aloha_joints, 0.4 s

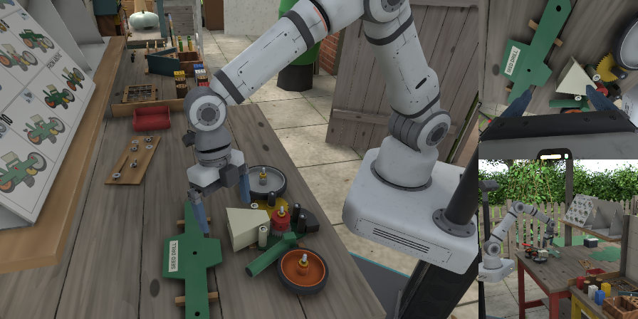R joints -52 32 92 12 62 60, 365 464 102, -20 5 -98, -25 -97 0, 110. Torso joints 453. Base. Camera 101 865 568, 41 -71 -57, -87 -50 0
[-0.913, 0.554, 1.600, 0.215, 1.082, 1.056, 1.00, 0.453, 0.000, 0.000, 0.000]

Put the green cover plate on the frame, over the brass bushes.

[-0.796, 0.621, 1.507, 0.364, 1.126, 1.141, 1.00, 0.453, 0.000, 0.000, 0.000]
